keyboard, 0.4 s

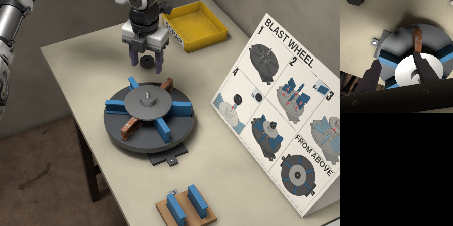R -63 890 1000, 0 100 1, 91 1 -42, 60. Base. Camera 1036, 0 73 68, 100 0 0

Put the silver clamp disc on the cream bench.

> d3 r5 s68 e6
